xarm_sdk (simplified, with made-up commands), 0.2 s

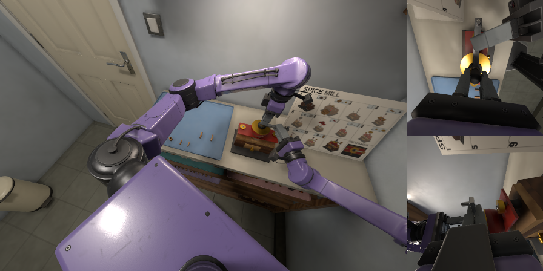R 573 14 179, 67 74 0, 0 0 -100, 7. L 548 76 212, 0 0 -100, -96 -28 0, 25. Base. Head 40 58. Camera 103 44 662, 41 34 -85, 64 -77 0
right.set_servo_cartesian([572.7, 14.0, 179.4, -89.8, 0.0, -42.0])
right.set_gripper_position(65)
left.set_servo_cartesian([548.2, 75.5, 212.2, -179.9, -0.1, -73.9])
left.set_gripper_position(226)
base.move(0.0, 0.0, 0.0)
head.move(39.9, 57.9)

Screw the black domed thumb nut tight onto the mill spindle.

right.set_servo_cartesian([572.6, 13.9, 179.2, -89.9, 0.2, -41.9])
right.set_gripper_position(0)
left.set_servo_cartesian([547.6, 74.8, 213.0, -179.9, -0.1, -86.9])
left.set_gripper_position(0)
